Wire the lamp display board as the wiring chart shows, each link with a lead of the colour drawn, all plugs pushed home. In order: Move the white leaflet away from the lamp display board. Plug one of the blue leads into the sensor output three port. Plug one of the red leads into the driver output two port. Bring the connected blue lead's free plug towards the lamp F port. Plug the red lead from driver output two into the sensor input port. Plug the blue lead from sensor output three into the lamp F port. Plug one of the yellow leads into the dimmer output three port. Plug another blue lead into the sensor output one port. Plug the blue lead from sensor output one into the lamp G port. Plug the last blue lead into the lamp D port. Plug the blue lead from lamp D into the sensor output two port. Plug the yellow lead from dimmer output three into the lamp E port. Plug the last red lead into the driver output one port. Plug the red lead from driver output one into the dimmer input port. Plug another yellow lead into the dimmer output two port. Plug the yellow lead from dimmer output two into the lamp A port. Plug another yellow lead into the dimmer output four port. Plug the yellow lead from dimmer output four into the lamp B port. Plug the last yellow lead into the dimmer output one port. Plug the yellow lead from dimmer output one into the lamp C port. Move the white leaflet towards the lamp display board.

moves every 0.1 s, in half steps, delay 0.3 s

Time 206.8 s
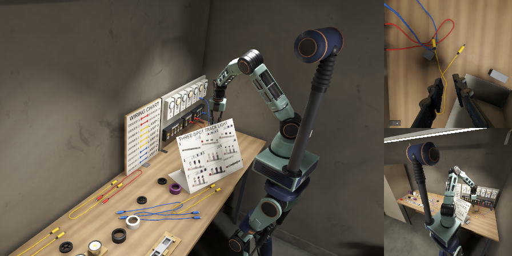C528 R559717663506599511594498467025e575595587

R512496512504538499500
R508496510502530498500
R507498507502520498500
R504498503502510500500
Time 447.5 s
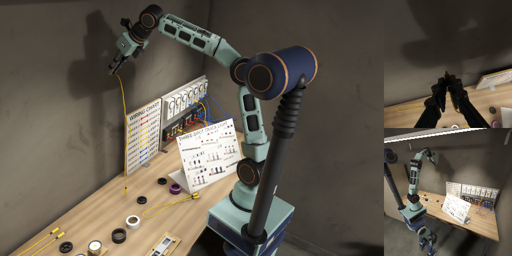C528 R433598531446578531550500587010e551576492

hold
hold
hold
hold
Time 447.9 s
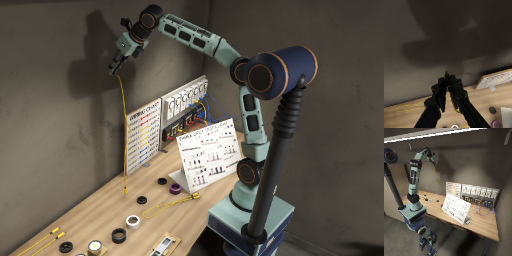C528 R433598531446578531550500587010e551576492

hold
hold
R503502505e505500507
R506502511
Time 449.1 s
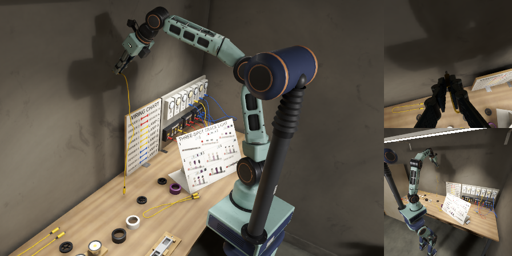C528 R438601542446578531550500587010e555576495

R540518579
R543520584
R546522590
R551522597
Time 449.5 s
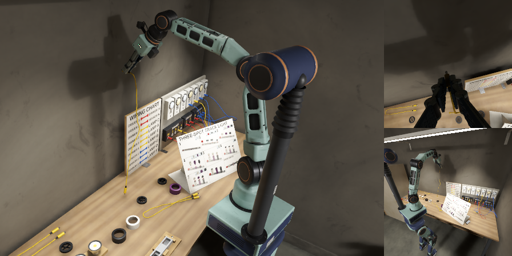C528 R445604555446578531550500587010e558576496

R551522597e516512542
R553524598e518514546
R553528596502502500500e518516544
R553530596502502502500e518516542
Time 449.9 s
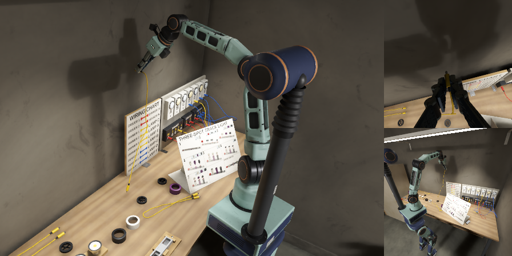C528 R456609575446578531550500587010e561577502

R551532593503500505500
R551534593503500505500
R554538592503500505500
R554538590505500507500
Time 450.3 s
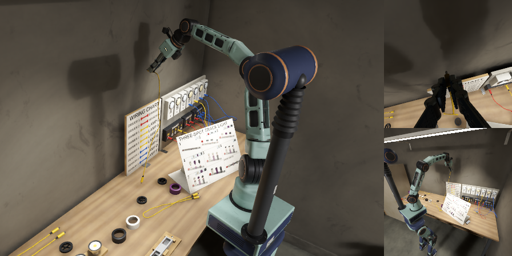C528 R467615596445577532550500586010e565580512

R555540588505502507500
R553542587505502507500
R551548587506500509500
R555552588506500509500
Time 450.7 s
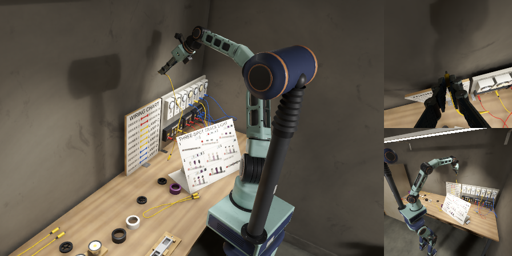C528 R479623616442574534550500587010e570585521

R555552586508502512500
R553556583508502514500
R556570578506500511500
R559580564505500507500e549558544
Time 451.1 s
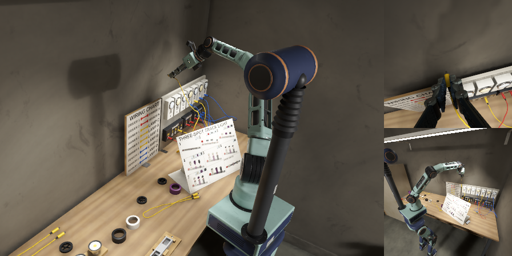C528 R491634635437569536550500587010e577593532

R556592537502500500500e545544529
R555600510497500493500
R550606493494500489500
R551610489492500486500
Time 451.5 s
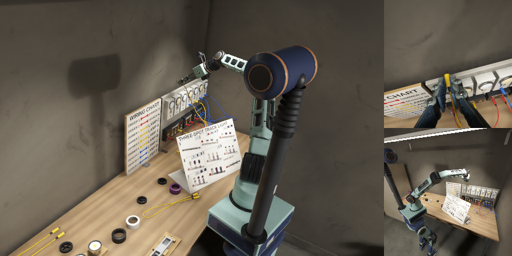C528 R504650650433563539550500587010e586604542

R551610489491500484500
R549610487491498484500
R543610490492498486500
R536612495492500486500
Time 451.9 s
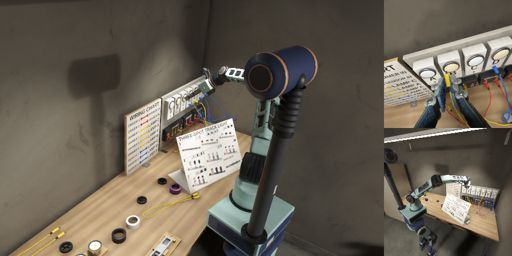C528 R515673649438570536550499587010e593609545

R506598509
R480590521497500495500
R469576535
R470564541500500498500
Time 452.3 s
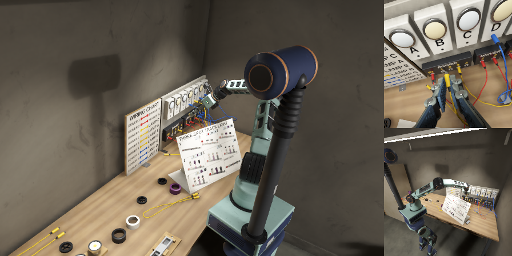C528 R523700648445577531549500587010e594618550

R482546539
R492528533
R498512520
R499504508
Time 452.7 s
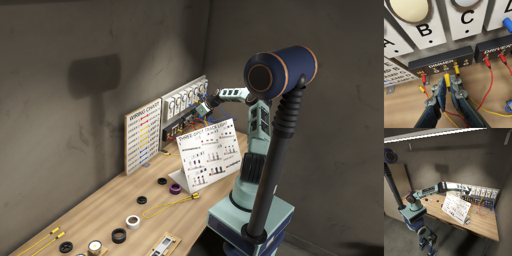C528 R517714656446579530548500588010e586632558

hold
hold
R493520495
R485542491
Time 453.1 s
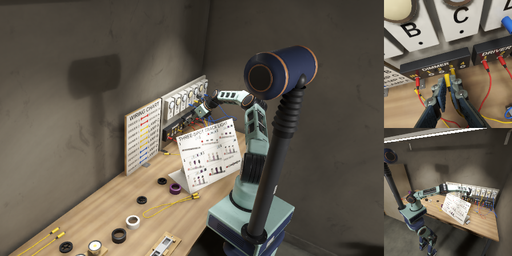C528 R517716659446578530549500587010e584636559

R480562488
R480564488
R480554490
R480540496
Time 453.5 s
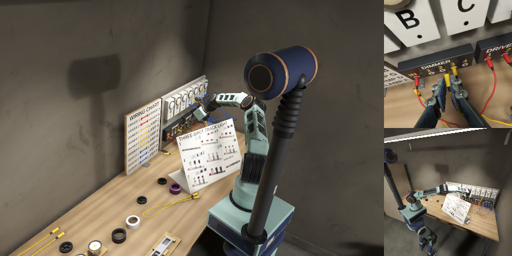C528 R515722658446578530549500587010e583637559

R479524502
R482510509
R489504506
hold
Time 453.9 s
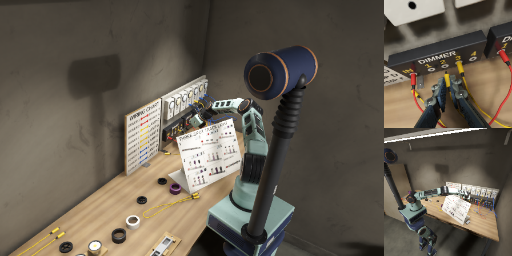C528 R510733656446578530549500587010e581643561

hold
hold
R498498502
R495498505
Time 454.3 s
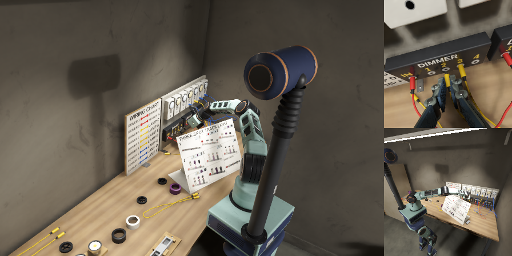C528 R508733657446578530549500587010e579645562

R491500506498500498500
R491500506
R489498506
R489498506
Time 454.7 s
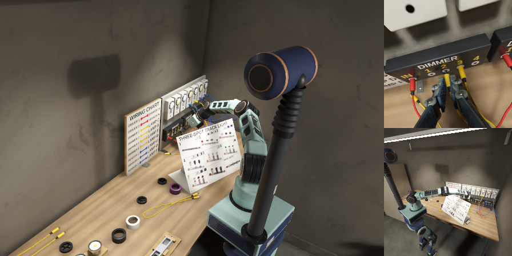C528 R507733658446579530549500587011e577647562

R486498508
R484498511
R482498511
R479498512
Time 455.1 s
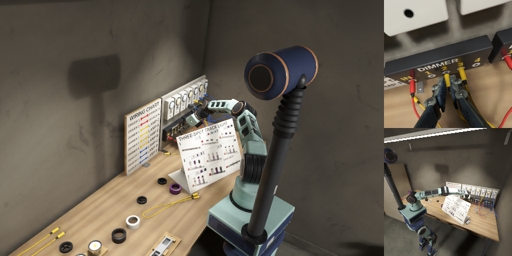C528 R506733658447580529548500587010e574648562

hold
hold
hold
R493498503
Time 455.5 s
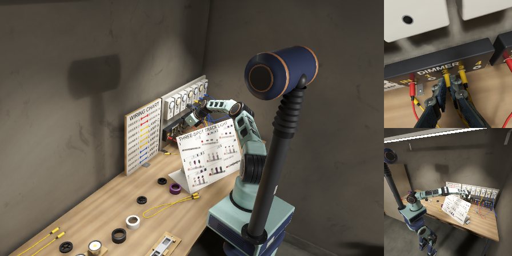C528 R505733659448580529548500588011e572649562

R500500500503500505514
R500500500
hold
hold
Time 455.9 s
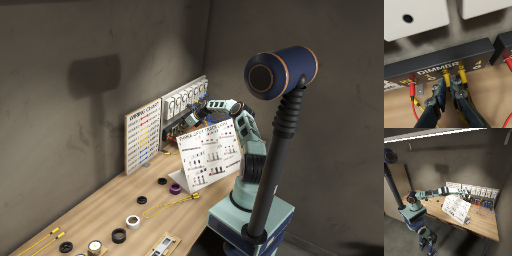C528 R505733659447579530548500587013e574648562

R502498498
R514482492
R525464486
R532454484500498498500
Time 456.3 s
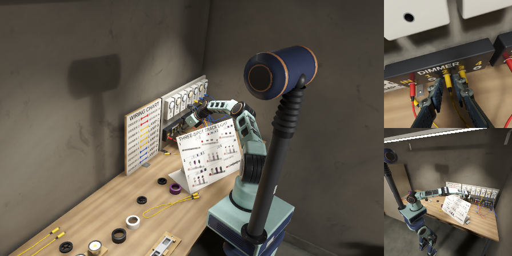C528 R505733659446579530548500588025e574648562

R528454479497496495500
R525450474494490491500
R522448468493482484500
R519454463490474478500
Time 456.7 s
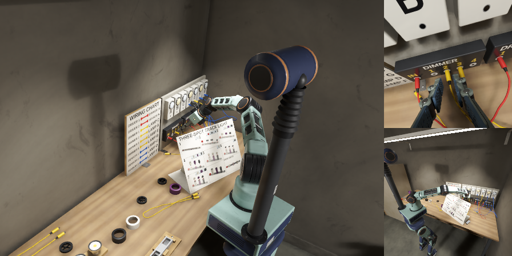C528 R510726656446579530548499588025e580641560

R516460458489468471500
R515476456490466469500
R516486456492466468500
R516492456494466468500
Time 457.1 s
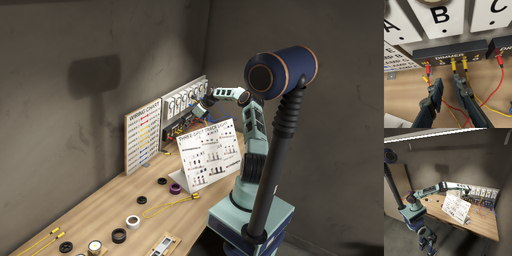C528 R515715649454587518535499594025e579632558

R516492458496466469500
R515488462497470473500
R512486468499476475500
R509488475499482482500
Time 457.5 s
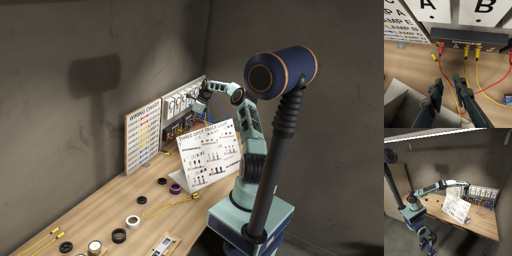C528 R518712639472596504510499599025e571629557

R505490483500486488500
R506496491500492492500
hold
hold
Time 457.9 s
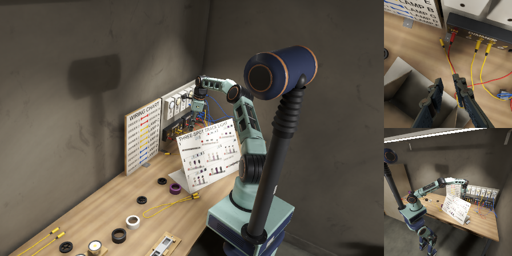C528 R520709633487599500493499600025e565625555

hold
hold
hold
R498502500
hold
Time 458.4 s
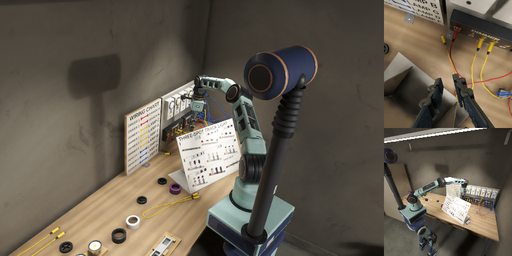C528 R521709633490599499491500600025e564624554

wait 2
R513508505500490498500
R527516509500480498500
R540524514501470496500
R546530517501464494500
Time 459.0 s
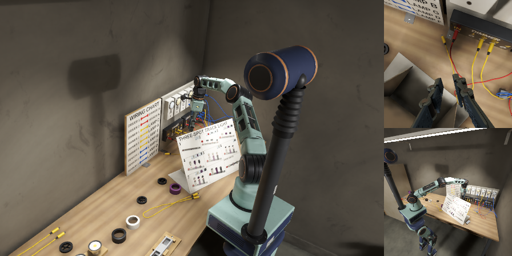C528 R521709633490599499490500600025e564625555

R538556515501470494500e515540515
R527582509501478496500
R511590504500488498500
R500582500
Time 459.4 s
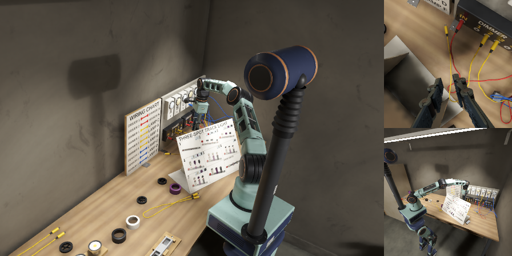C528 R528714635493600498471500596025e566629557

R496564499
R498546500
R500524500
hold
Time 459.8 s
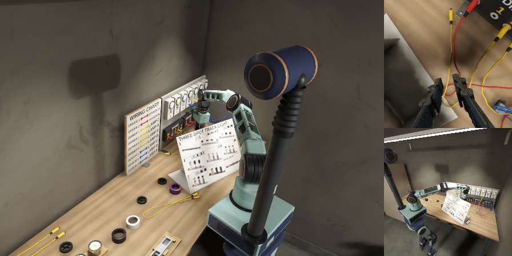C528 R532734636495600497461501592025e567641560

hold
R500498500
hold
hold
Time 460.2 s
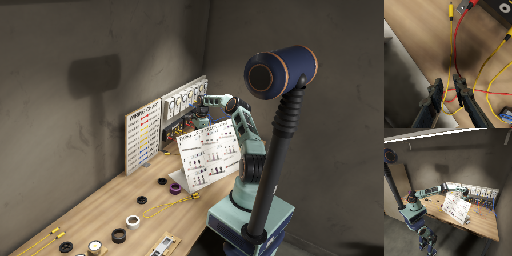C528 R531738636495600498461500592025e567642561

R498524500
R498548500
R498562500
R498562500
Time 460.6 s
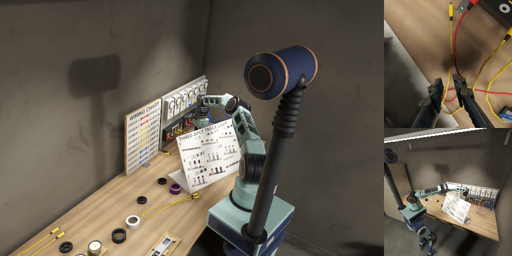C528 R531738636495600498461500592025e567642561

R498552500
R500536502
R500522502
R500516500
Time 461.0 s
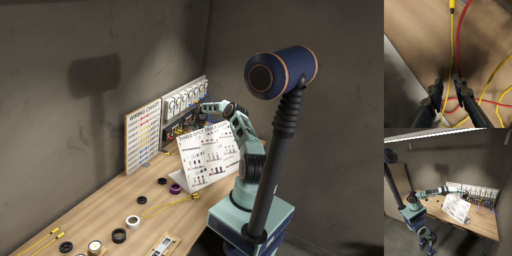C528 R531751636496600497461501592025e566650562

hold
R500508498
hold
R500508498500500500490
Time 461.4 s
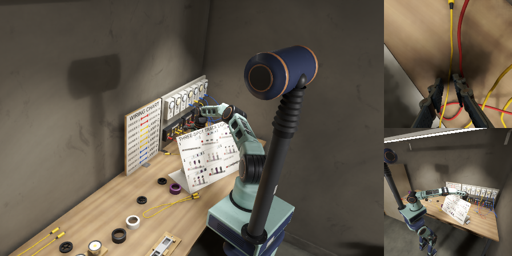C528 R531755636495600498461500592025e565654562

R500508498500500500490
R500508498500500500490
R500508500500500502480
hold
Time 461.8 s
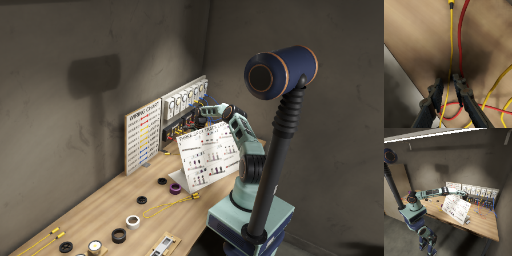C528 R531755636496600498461500592020e565653562

hold
hold
hold
R496502497
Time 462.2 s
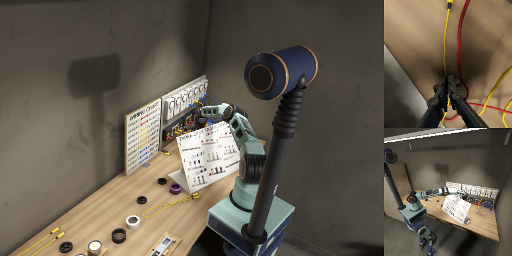C528 R531756636495600498461499592003e565653562

R487490481500494500500
R477472463498490500500
R470448456500488500500
R464438454500488500500
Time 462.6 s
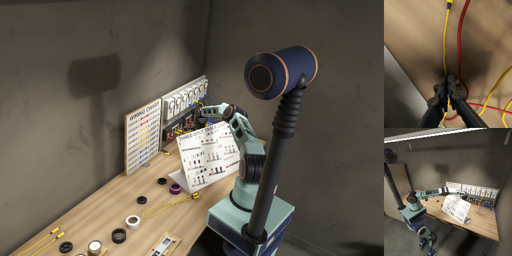C528 R530755634495600498459500591003e566651562

R459430458498490500500
R458430462498490500500
R458428464498490500500
R458428464498492500500
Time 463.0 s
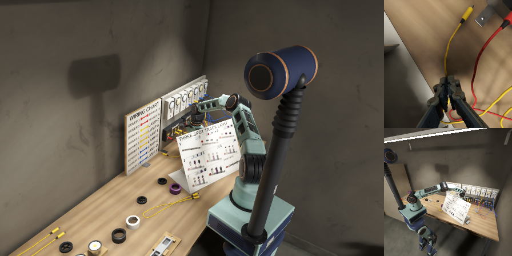C528 R522743625496600499452499588003e566635559

R456428463498492500500e492458480
R452432462498492500500
R452436464498492500500
R448436462498492500500
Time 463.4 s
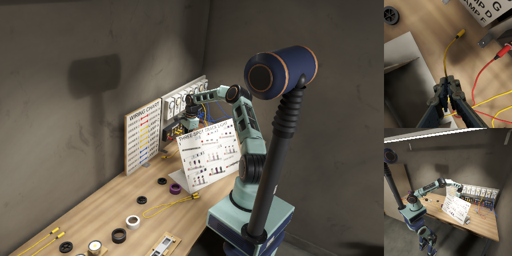C528 R514729618496600498447499585003e564625555

R448438462500492500500
R446442461500492500500
R443456459498494500500
R445478459498496500500
